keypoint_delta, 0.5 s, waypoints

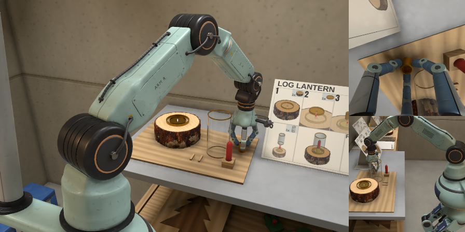R 249 601 1007, 0 100 0, -95 0 -32, 27, tips 0 -21 146, 19 11 146, -19 11 146. Base. Camera 642, -1 43 90, 100 2 0

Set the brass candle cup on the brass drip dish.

R503489500481501495520501507t500513494i483490492m517490492
